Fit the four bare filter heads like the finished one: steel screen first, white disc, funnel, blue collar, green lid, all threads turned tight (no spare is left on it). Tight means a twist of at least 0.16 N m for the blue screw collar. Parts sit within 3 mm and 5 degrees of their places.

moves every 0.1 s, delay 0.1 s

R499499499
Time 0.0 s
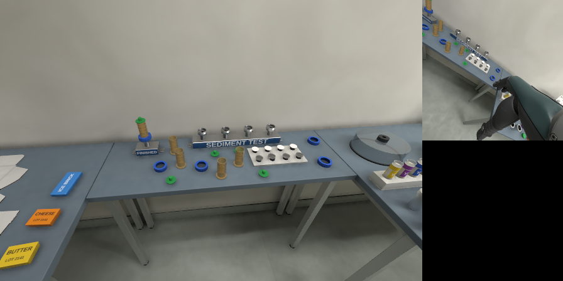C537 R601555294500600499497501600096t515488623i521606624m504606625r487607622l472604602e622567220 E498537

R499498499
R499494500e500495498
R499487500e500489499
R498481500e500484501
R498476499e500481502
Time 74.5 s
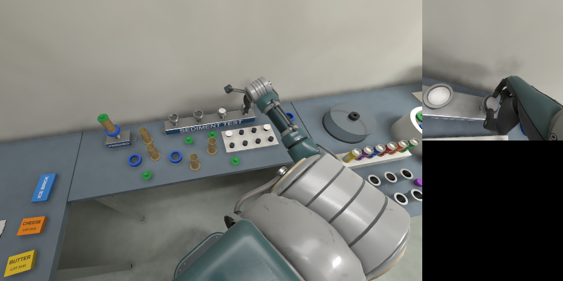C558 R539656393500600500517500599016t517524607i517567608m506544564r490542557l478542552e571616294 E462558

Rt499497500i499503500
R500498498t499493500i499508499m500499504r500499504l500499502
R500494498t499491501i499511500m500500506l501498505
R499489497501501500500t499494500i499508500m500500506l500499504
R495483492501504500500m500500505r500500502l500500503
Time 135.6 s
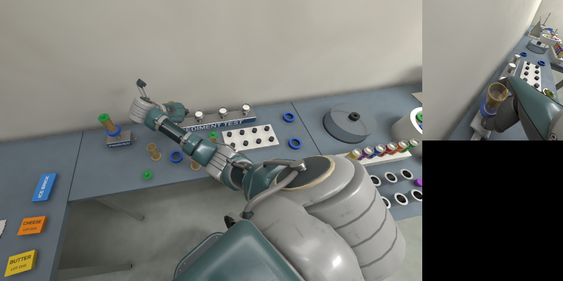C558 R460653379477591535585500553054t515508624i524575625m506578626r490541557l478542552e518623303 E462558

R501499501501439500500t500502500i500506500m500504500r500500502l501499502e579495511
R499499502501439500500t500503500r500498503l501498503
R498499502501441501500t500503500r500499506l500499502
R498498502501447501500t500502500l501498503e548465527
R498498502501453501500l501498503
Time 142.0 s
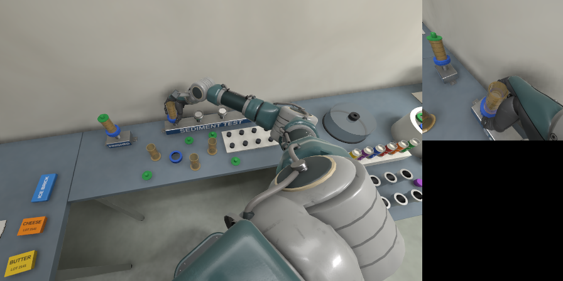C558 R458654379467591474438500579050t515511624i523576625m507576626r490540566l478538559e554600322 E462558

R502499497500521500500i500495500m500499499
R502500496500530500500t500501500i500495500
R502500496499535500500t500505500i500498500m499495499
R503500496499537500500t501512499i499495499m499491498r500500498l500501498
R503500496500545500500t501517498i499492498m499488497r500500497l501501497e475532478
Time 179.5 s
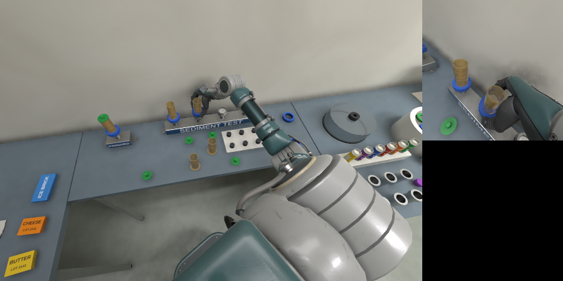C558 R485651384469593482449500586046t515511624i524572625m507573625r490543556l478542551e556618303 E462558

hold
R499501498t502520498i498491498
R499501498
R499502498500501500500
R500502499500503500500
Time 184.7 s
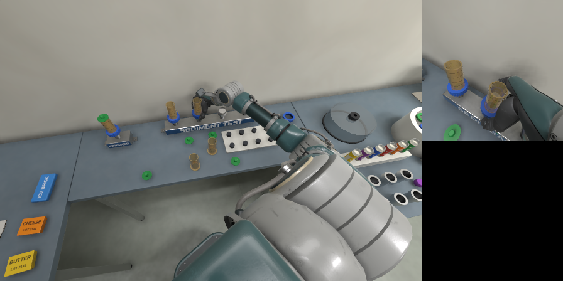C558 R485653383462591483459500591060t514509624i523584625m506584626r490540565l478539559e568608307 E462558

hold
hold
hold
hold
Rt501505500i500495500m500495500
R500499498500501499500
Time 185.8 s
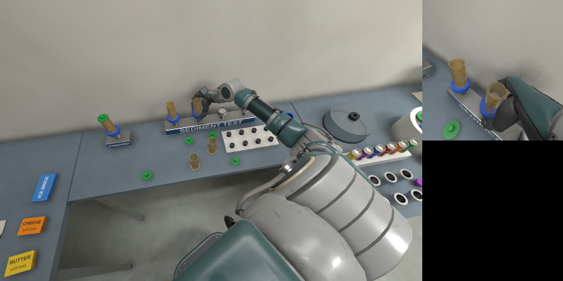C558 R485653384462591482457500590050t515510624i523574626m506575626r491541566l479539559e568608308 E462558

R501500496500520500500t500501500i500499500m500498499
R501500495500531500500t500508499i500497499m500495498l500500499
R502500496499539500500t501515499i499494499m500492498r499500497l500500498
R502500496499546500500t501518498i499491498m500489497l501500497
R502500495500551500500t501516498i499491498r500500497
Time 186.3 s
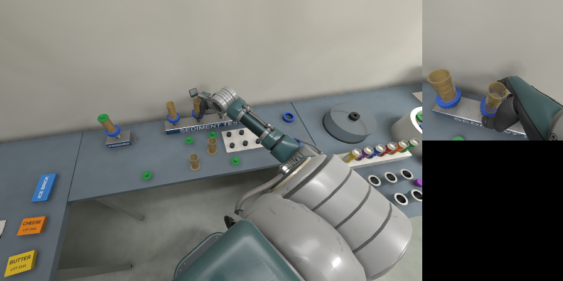C558 R485653383458591505512500599046t515514624i524574626m506575625r490540563l479539557e560620296 E462558

R501499495500556500500t500517498i499489498m500488497r500500497l501501497
R500500495499558500500e423522487
R498500495499559499500i499490498r500500497l500500498e422507501
R496500495499560499500t500518497r500501497l500500498e429493517
R496499496499557499500e433483523
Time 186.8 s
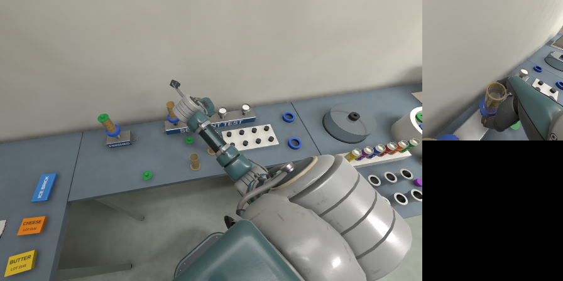C558 R486653384482590539592500540046t515513624i524572625m507574625r490541559l479540554e524629293 E462558

R496499497499546499500e443480521
R496499497499534500500t502519498i498492499r500501498l500501498e456481517
R497499498499522500500
R497499498499512500500
R498499499499505500500m499489497r499501499l500501499
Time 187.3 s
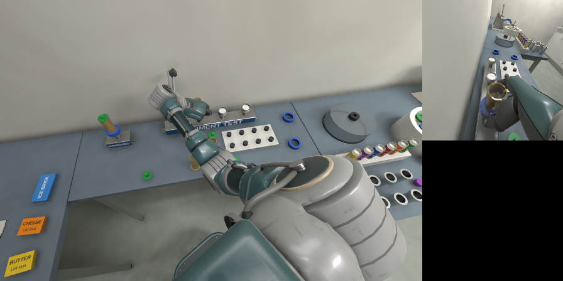C558 R486653383507590542599500485045t515513624i524573626m507575625r490542557l479541551e505621300 E462558

hold
hold
R498499499500499501500t501512499i499494499m500492499
R499499499500497501500t500503500i500498500m500498500
R500500499500487500500t500499500i500501500m500501500
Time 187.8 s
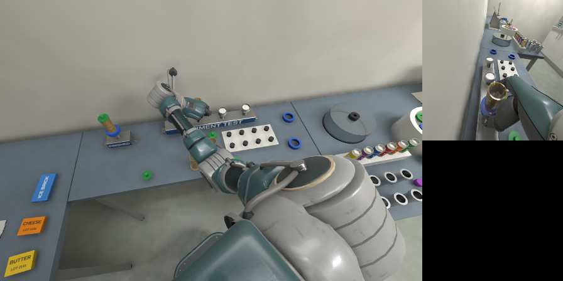C558 R486653383507590542599500485047t515513625i524573626m506576626r490543556l478542551e505621300 E462558

R501500499500475500500t500498500i500501500
R503500499500460501500t500498500i500501500m500501500
R504500500501449501500t500497500i500502500m500502500e567518484
R504499501501443500500t500496499i500507499m500506499r500500502l500499502e578509490
R502499501501442500500t500497500i500507499r501497504l501497503e580498497
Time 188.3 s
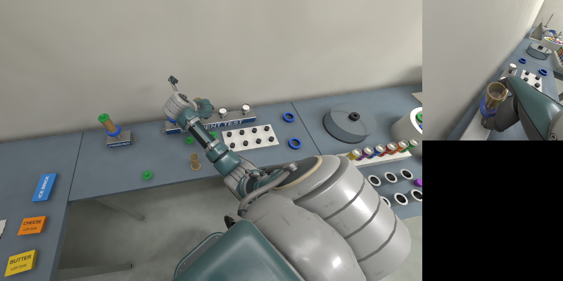C558 R487653384477591535584500555055t515509624i524578626m506580626r490543556l478541551e531629293 E462558

R501499502501441500500t500501500m500503500r500498506l501498505
R500499502501442500500t500503500i500501500r500499503
R499498502501446501500m500499500r500500502l500500502e564463523
R499498502501450501500t500502500r500500502l500500502
R499498503500456501500
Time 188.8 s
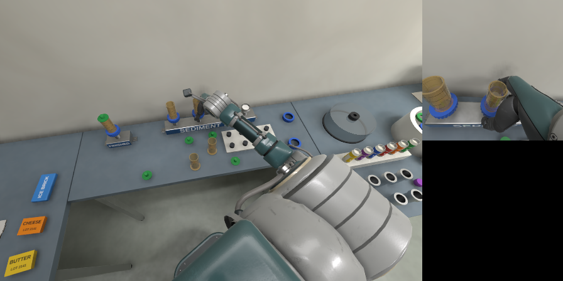C558 R485654383459591499499500600057t515511624i524582625m506582625r490540562l478539556e565615301 E462558

R499498503500463501500t500501500r500500502
R500498503500472501500r500500502l501500502
R501498502501482501500r500500502
R501498501501491501500r500500502
R500499499500497500500l500500501
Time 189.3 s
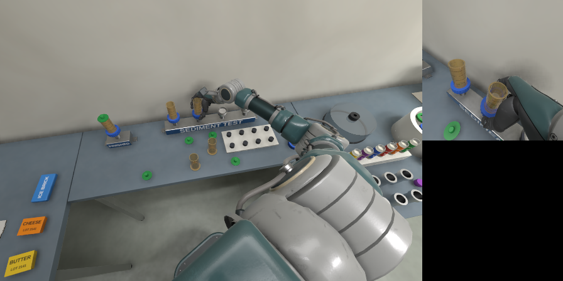C558 R485653383462591482455499589056t515511624i524582625m506582625r490540565l479539559e571604310 E462558

R500499499
hold
hold
R500499499500501500500t500505500i500495500m500495500
hold
R500499499t499500500i500495500m500495500
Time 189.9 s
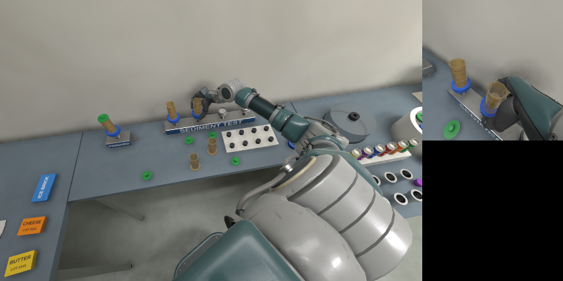C558 R485653384462591481456500590051t515512624i524578625m506578625r490540566l479539560e570604310 E462558

R500499499500502500500t500499500i500495500m500495500
R500499499500511500500i500495500m500498500
R501499497500521500500i500495500m500501500
R501500495500530500500t500504500i500499500m500498500
R501500495500538500500t501511499i499496499m500494498r500500498l500500498
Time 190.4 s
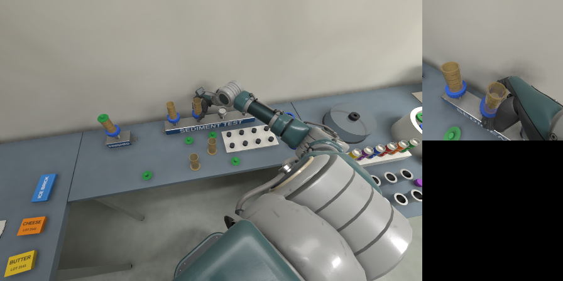C558 R485653383459591492481500598050t515511624i524575626m506577626r490540566l479539560e570608305 E462558

R502500496499544500500t501517498i499492498m500491497r500500497l501500497
R502500496499551500500t501517498i498490498m500489497r500500497
R501500495499557499500m500490498r500500497l501501497
R500499495499560499500t500517498r500500497
R499499495499560499500r500500497l500500498e419514498
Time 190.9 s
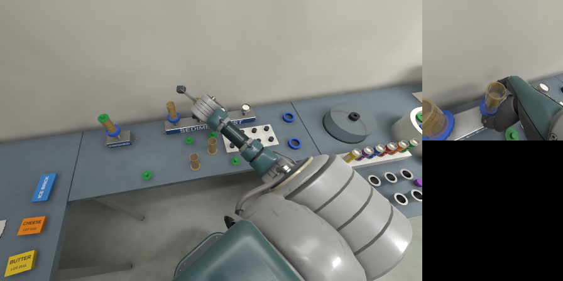C558 R486653384468591528567501574047t516513624i524573625m507575625r490540562l479540555e542628293 E462558

R498500496499559499500i499492499r500500497l500500498e420500508
R497499497499556499500e425489514
R496499497500546499500m500493498r500501497l500501498
R497499498500534500500
R498499498500522500500
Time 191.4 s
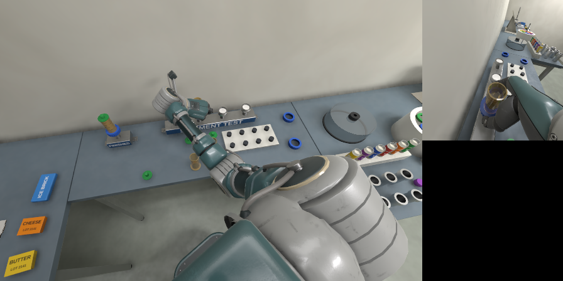C558 R487653383502590542600500495047t514513624i524573626m507575625r490541558l479540552e509623299 E462558

R499499499500512500500m499491498r500501499l500501499
R499499499
R499499499500501500500
Rr499501499l500501499
hold
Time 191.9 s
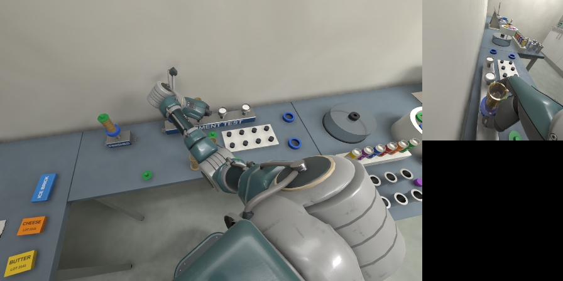C558 R486653384507591542599500484046t514513624i524573626m506576625r490542556l478542551e505621301 E462558

Rt501511499i499495499m500494499
R500499499500499500500t500503500i500499500m500498500r501500500l500499501
R500500499500495500500t500499500i500501500m500501500r501499501
R501500499500486500500t500498500i500501500m500501500
R502500499500473500500t500498500i500501500m500502500
R504499499501458501500t500497500i500502500m500502500e555518485
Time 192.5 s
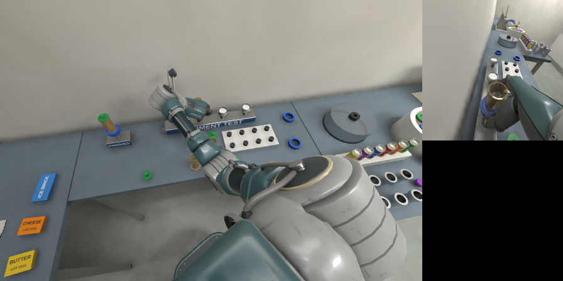C558 R487653384499591542600500504051t514511624i524576626m506578626r491542557l478541552e512625298 E462558

R504499500501447501500t500497500i500503500m500504500e572515486
R504499500501443500500t500499500i500505500r500500502l501500501e578506490
R502499501501442500500t500501500i500505500r499500503e578495497
R501499502501441500500t501502500r500499503l501497503
R500498503501443500500r500500502l501497503e572470516
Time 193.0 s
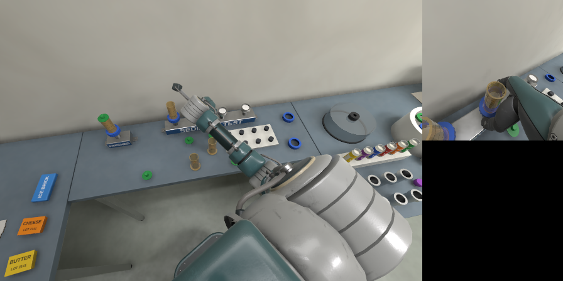C558 R486654384464591521550500587057t514510624i524582626m506582626r490541560l479540553e549626294 E462558

R499498502501448501500t501502500r500500502l500499505
R498498502501452501500t500501500m501500500r500500502
R498499502500458501500t500501500
R499498503500464501500r500500502l500500502
R500497503500473501500
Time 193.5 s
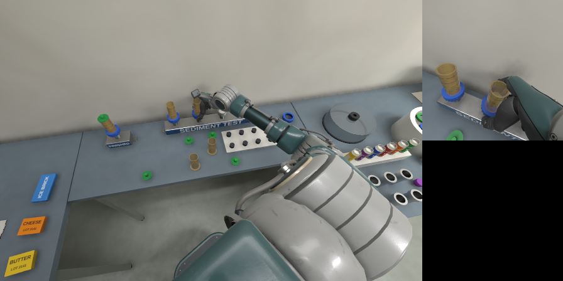C558 R484654383461591487470501595056t515511624i524582626m507582626r490541563l478539558e570606308 E462558

R501497502501483501500r500500502
R500498500501492501500r500500502
hold
Rr500499501
Rr500499501
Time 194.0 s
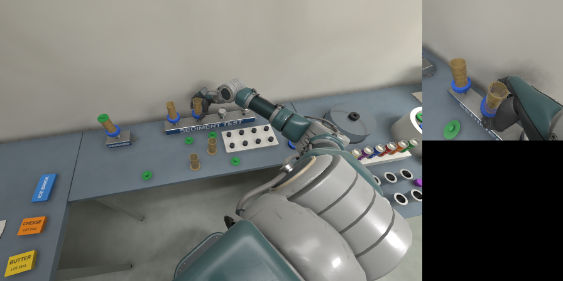C558 R485654384462591482455500590056t515511625i524582626m507582626r490540566l478539559e571603311 E462558

Ri499499500m500499500
Ri499495500m500494500
R500499499500501500500
Ri500495500m500494500
R500499499i500494500m500494500
R501499499499506500500i500494500m500499500
R501499498499516500500i500494500
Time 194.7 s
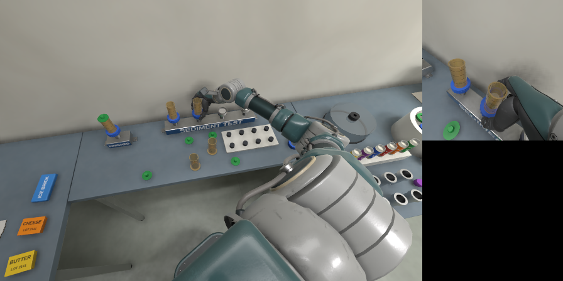C558 R485653384461591482459500591049t515510625i523574626m507575626r490540566l478539559e571603310 E462558

R502500496500527499500t500504500i500498500m500496499
R502500495500536499500t501511499i500496499m499492498r500501498l501501498
R502500495500541500500t502517498i499492498m499489497r500500497
R502500495500548500500t502518498i499490498m499488497l501501497
R501499495499555500500r500500497
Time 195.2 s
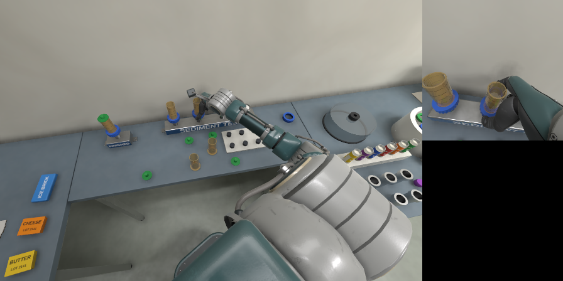C558 R486653384459591509522500598046t516513624i524573626m506575626r491540563l479540557e561619298 E462558

R500499495499559500500t500517498r500500497l500500498
R499499495499560500500i498491498l500500498e421520495
R498499495499560499500m500490497r499500497l500500498e420506506
R497499496499559499500e420493513
R496499497499550499500m500491497r500501497l500501498e431485515
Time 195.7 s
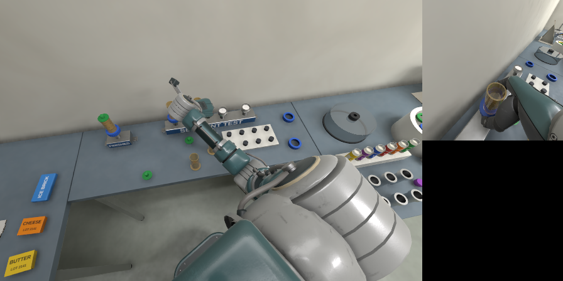C558 R487653384488590541596500528046t515511625i523572625m506573626r490540559l479540554e522627296 E462558

R496499498499539500500e448482516
R497499498499526500500
R498499499499516500500r500501499l500501498
R499499499500507500500
R499499499
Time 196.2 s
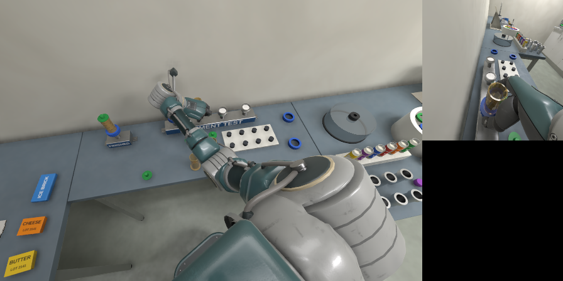C558 R487653383507591542599500484046t514512624i523572625m506574626r490541557l478542551e506621301 E462558

Rr499501499
hold
Rt502515499i499493499m500492498
Rt501506499i500497499m500496499
R499499499500498500500t500499500i500501500m500501500r501499501
R500499500500490500500
R501499500500479501500t500498500i500501500m500501500
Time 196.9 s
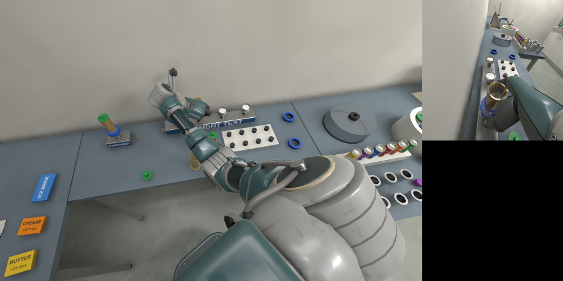C558 R487653384505591542599500489050t514511624i524574626m506577626r491541557l478542551e508622301 E462558

R503500499500464501500t500497500i500501500m500501500
R504500499501450500500t500495500i500504500m500504500l500500501e566517484
R504499500501443500500t500499500i500508500m500506500r500499504l500499501e578509488
R503499501501442500500t500502500i500506500m500504500l501498505e580498495
R501499501501442500500t501504500r499499503l500499503
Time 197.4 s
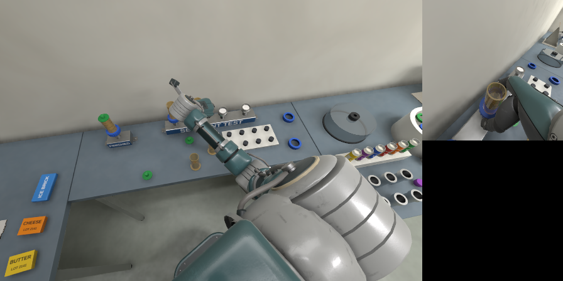C558 R486653384472591530573500568059t514508624i524581626m506582626r491540560l478541553e540628294 E462558

R500499502501442500500r499500505l500499505e575473512
R499498502501446501500t500502500l500499504
R499499502500451501500l501499504
R498499502500455501500r500500502
R499498503500461501500
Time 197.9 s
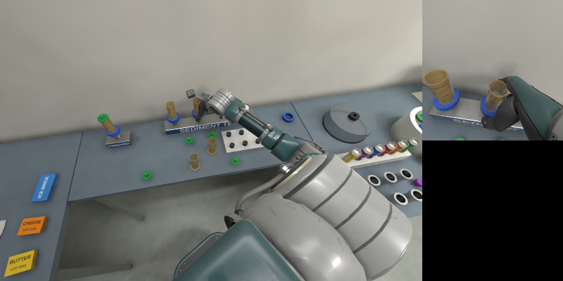C558 R485654383459591494488501599056t515511624i524582626m506582626r490540565l479539559e568610304 E462558

R500497503501469501500
R500498502501480501500
R500498501500489501500
hold
hold
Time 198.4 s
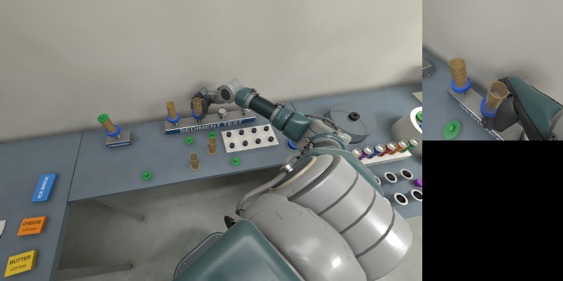C558 R485654383462591481455500590056t515511624i524582626m506582626r490540566l479539559e571602311 E462558

R500499499500500500500
hold
Rt500501500
Ri500496500m500495500
Ri500495500
R500499499500501500500t500501500i500495500m500494500
Rt500501500i500494500m500494500
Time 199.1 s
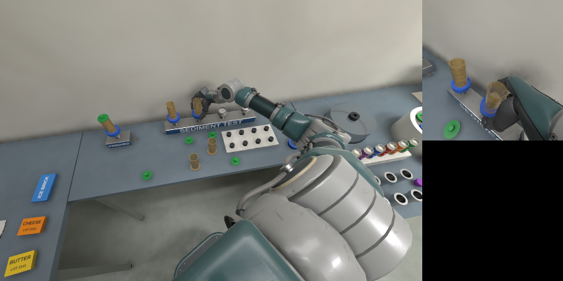C558 R485654384462591481456500590051t515511624i524577626m506577626r490540566l479539559e571602311 E462558

R500499498500504500500i500494500m500494500
R501500498500512500500i500494500m500499499
R501500496500522500500t500503500i500498500m500497499
R502500495500532500500t501511499i499497499m500494498r500500498l500500499
R502500495500539500500t502517498i499493498m500490497r500500497l500500497
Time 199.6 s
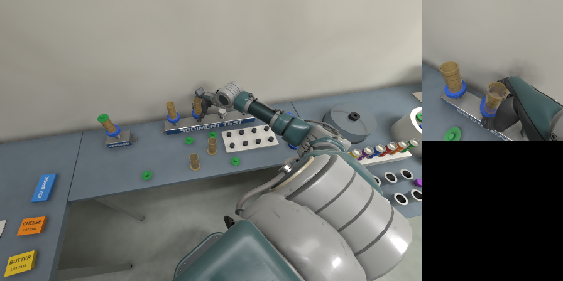C558 R485654383458591493483500599048t515512624i524574626m506576626r490540566l479539559e571607306 E462558

R502500495499546500500t502518498i499490498m500489497l501500497
R502499496499553500500t501516498m499488497r500500497
R501499495499558499500r500500497l501501498
R500499495499559499500t500517498m499489497l500500498e424526491
R499499496499560499500i498492498m500490497r500500497l500500498e421512502
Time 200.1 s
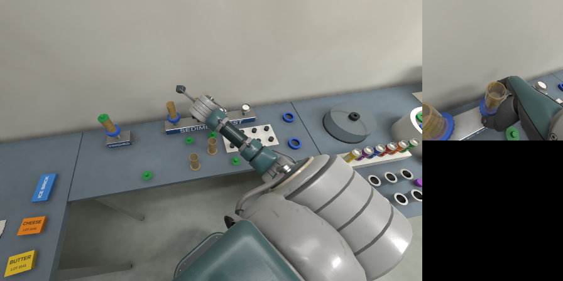C558 R486653384469590529570501572046t516512625i524572626m506574626r490540561l479540555e543627295 E462558

R498499496499560499500l500500498e419499510
R497499497499555499500m500492498r500501497l500501498e426489514
R497499497499544500500
R498499498499531500500
R499499499500519500500r500501499l500501499
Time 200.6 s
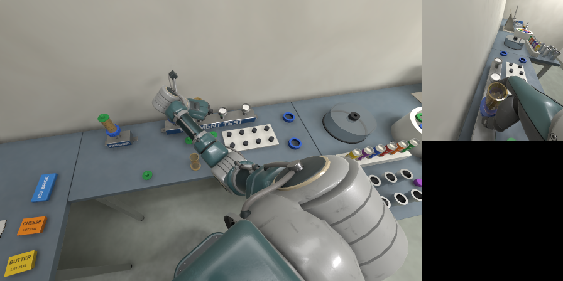C558 R487653383503591542600500493046t514512625i523572625m506574625r490541558l479540552e510623300 E462558

R499499499500510500500
R499499499500504500500
Rr499501499l500501499
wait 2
R500499499t501510499i500496499m500495499
R500499499500497500500t500501500i500499500m500499500
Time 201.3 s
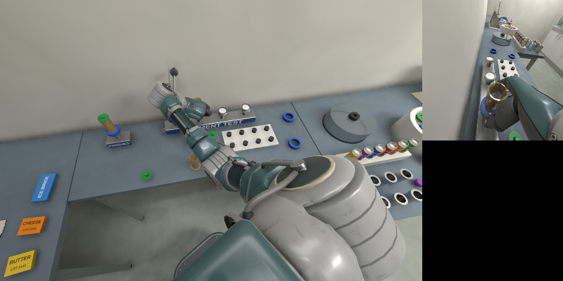C558 R487653384507591541599500484046t514512625i524572625m506574626r490542556l478542551e507621302 E462558

R501499499500488500500t500499500i500501500m500501500
R502499499501476500500t500498500i500501500m500501500
R503500499501461500500t500498500i500502500m500502500e551517486
R503500500501449500500t500497500i500503500m500502500
R503499500501443500500t500496500i500504500m500504500
